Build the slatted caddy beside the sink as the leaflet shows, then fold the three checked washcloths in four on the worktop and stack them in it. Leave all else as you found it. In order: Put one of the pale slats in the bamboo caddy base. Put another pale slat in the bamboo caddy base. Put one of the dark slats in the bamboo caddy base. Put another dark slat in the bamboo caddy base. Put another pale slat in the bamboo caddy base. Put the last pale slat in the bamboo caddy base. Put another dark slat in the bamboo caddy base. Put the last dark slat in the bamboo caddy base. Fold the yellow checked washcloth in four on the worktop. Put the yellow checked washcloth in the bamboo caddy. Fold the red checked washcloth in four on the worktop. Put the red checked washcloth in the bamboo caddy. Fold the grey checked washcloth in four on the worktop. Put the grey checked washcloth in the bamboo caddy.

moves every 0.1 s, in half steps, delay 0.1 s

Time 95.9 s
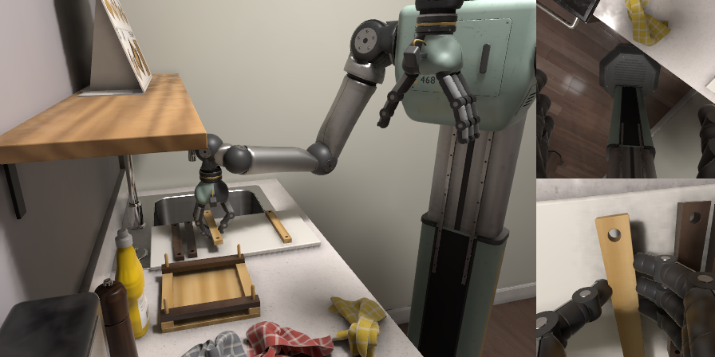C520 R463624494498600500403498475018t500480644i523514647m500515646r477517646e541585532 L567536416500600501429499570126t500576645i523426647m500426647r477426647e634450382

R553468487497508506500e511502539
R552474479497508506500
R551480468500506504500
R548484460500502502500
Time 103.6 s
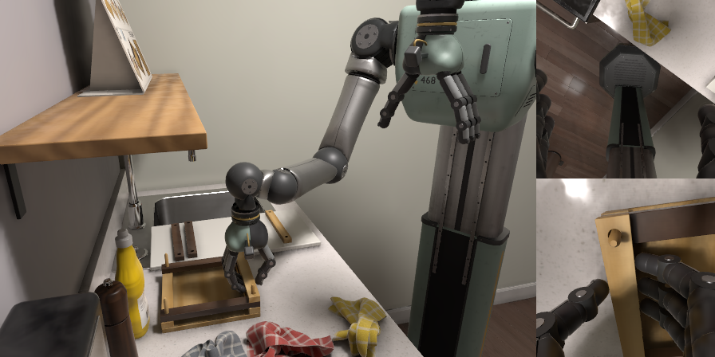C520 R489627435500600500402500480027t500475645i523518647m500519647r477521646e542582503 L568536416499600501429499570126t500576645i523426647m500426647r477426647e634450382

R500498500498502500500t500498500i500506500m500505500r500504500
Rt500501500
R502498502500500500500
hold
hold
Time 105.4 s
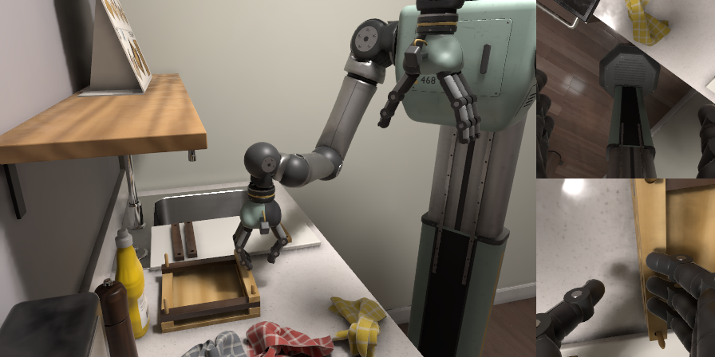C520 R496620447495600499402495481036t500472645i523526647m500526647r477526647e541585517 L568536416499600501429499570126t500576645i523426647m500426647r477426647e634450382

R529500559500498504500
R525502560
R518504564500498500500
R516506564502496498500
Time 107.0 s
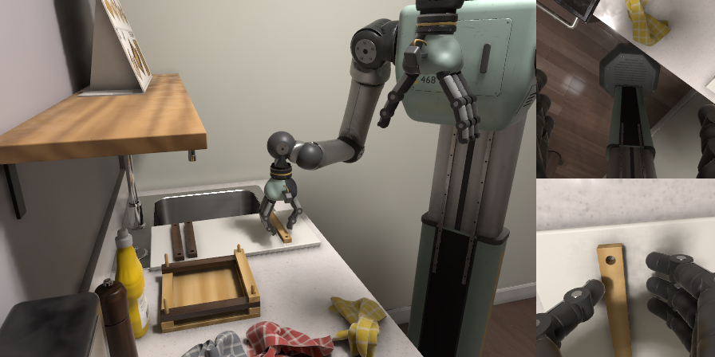C520 R509626503499600500404499472036t500472645i523526647m500526647r477526647e568585561 L567536416499600501429499570126t500576645i523426647m500426647r477426647e633450382

R505504537
R504502522500500498500
R503500510
hold
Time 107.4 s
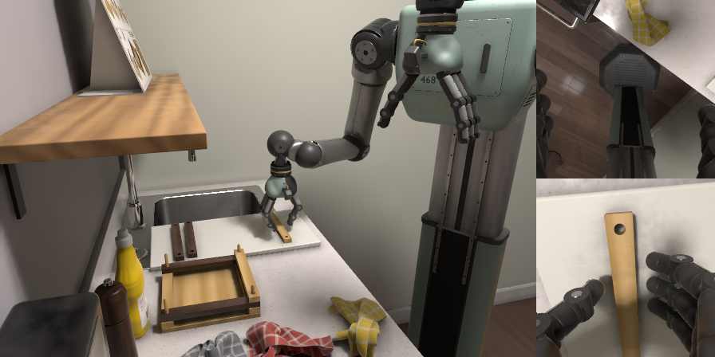C520 R509627509500600500404500472036t500472645i523526647m500526647r477526647e571585562 L567536416499600501429499570126t500576645i523426647m500426647r477426647e633450382

hold
hold
R502502500
R502506500
R502510500
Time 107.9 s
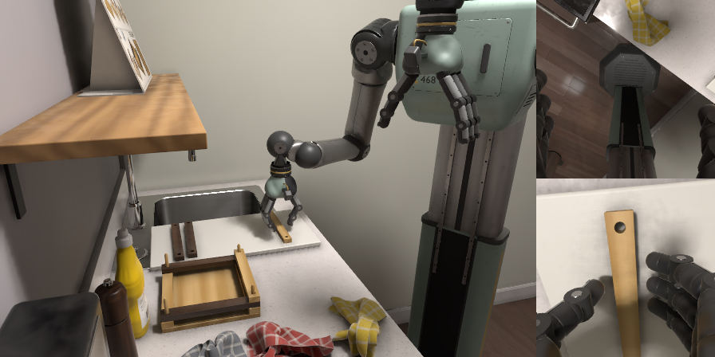C520 R509628509500600500404500472036t500472645i523526647m500526647r477526647e572585562 L567536416499600501429499570126t500576645i523426647m500426647r477426647e633450382

R502512500
R504514500
R504514500
R504512500502500502500
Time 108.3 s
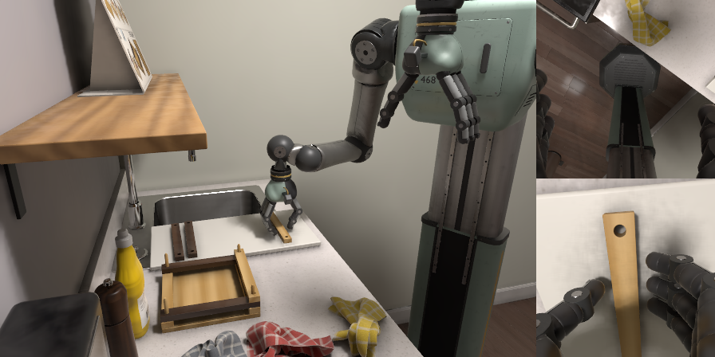C520 R509631509500600500404500472036t500472645i523526647m500526647r477526647e573585561 L567536416499600501429499570126t500576645i523426647m500426647r477426647e633450382

R502506500
R502502500
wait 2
Rt500501500i500498500m500498500r500498500
Rt500505500i500495500m500495500r500495500
Ri500495500m500495500
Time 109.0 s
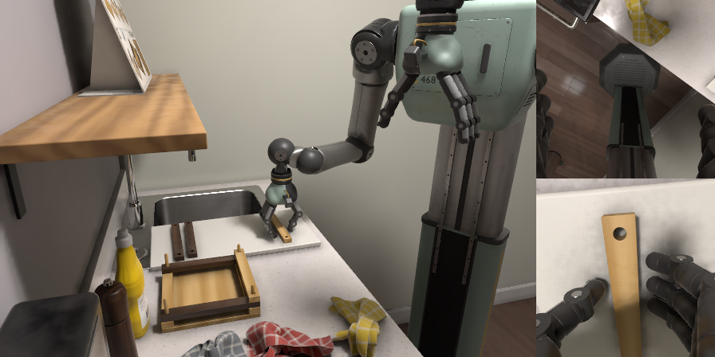C520 R509632508500600501404500472036t500472645i523526647m500526647r477526647e574586560 L567536416499600501429499570126t500576645i523426647m500426647r477426647e633450382

Rt500505500i500495500m500495500r500495500
Rt500505500i500495500m500495500r500495500
Rt500505500i500495500m500495500r500495500
Rt500505500i500495500m500494500r500495500
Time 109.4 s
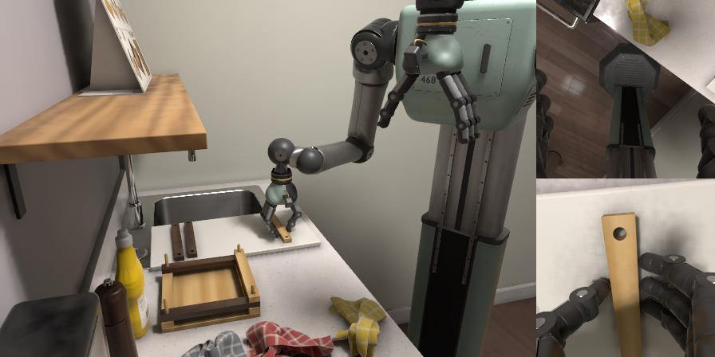C520 R509632508499600501404500472023t500478645i523519647m500519647r477519647e574586560 L567536416499600501429499570126t500576645i523426647m500426647r477426647e633450382

Rt500499500i500494500m500497500r500495500
Rt500506498i500497499m500497499r500497499
Rt500517493i500492497m500492497r500493497
Rt500527487i500488495m500487495r500489495
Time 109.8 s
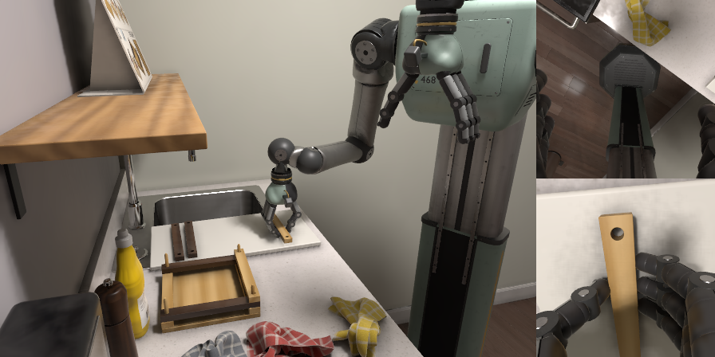C520 R509632508499600501404500472021t500478645i523516647m500517647r477517647e574586560 L567536416499600501429499570126t500576645i523426647m500426647r477426647e633450382

Rt500528486i500486494m500486494r500487495
Ri500485494m500485494r500486495
hold
hold
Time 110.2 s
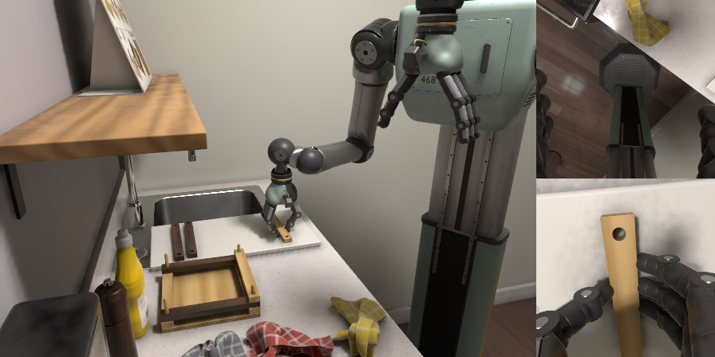C520 R509632508499600501404500472018t500481644i523516647m500517647r477517646e574586560 L567536416499600501429499570126t500576645i523426647m500426647r477426647e633450382

R502496502
R502492502
R502486500
R502480500500500502500
R500478500500496502500
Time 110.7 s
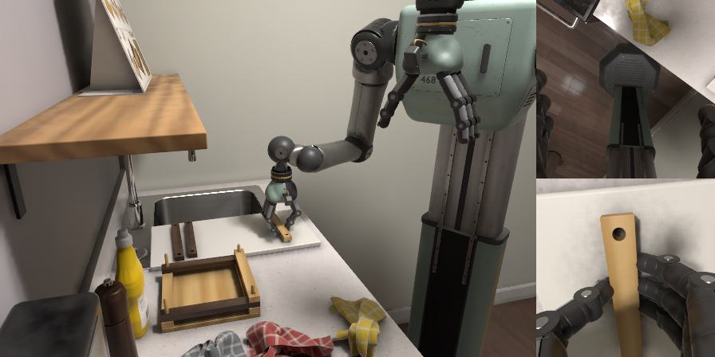C520 R509630508499600501404499472018t500481644i523516647m500517647r477517646e574585561 L567536416499600501429499570126t500576645i523426647m500426647r477426647e633450382

R498478498500492502500
R493478493500484502500
R489482491500476502500e478502496
R483488488500470502500
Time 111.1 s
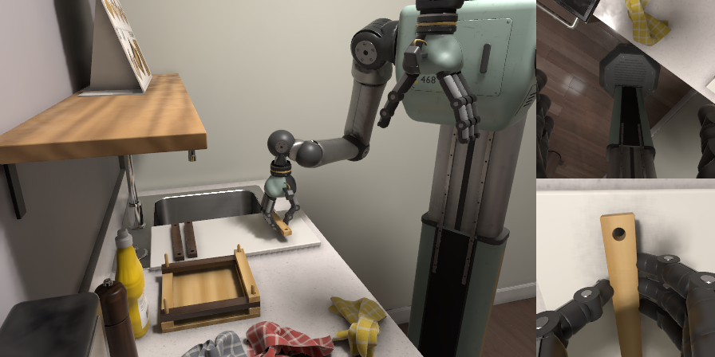C520 R507626507498600500408498461018t500481644i523516647m500517647r477517646e570585562 L567536416499600501429499570126t500576645i523426647m500426647r477426647e633450382

R481490486502466504500
R481490486502464504500
R481490486500464502500
R479490486500464502500
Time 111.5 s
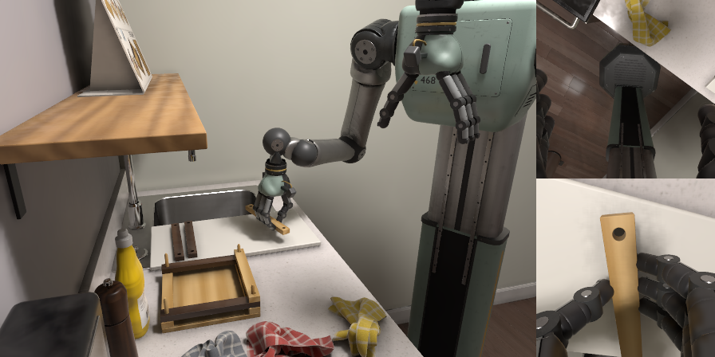C520 R503624505496600500419497441018t500481644i523516647m500517647r477517646e568585560 L567536416499600501429499570126t500576645i523426647m500426647r477426647e634450382

R481490486502462502500
R481490486502464504500
R481490486502464504500
R479490486500464504500
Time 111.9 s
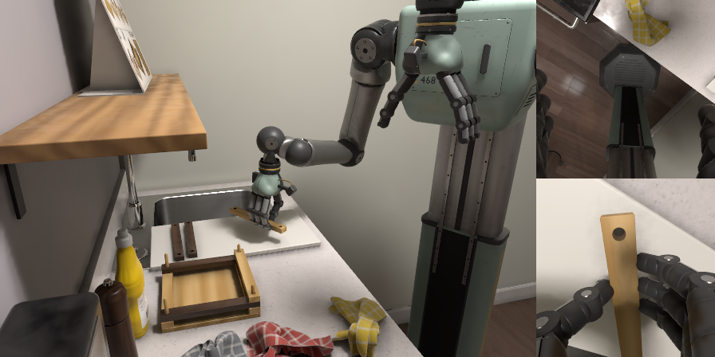C520 R498622501494600500441496419018t500481644i523516647m500517647r477517646e565587554 L567536416499600501429499570126t500576645i523426647m500426647r477426647e634450382

R479490486500464502500
R481490486502464502500
R481490486502464504500e481502482
R481490486502464504500
